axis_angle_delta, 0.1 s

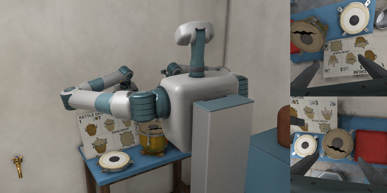R 544 -112 366, 35 9 -93, 2 -100 -9, 128. L 649 107 366, 40 -9 -91, 2 100 -9, 128. Base. Camera -790 627 950, 86 -40 -33, -43 -90 -3

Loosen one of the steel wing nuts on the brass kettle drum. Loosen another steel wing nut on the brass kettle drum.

right position: 0.0 -0.1 0.0
left position: 0.0 -0.1 0.0
base: 2.6 -4.8 1.5
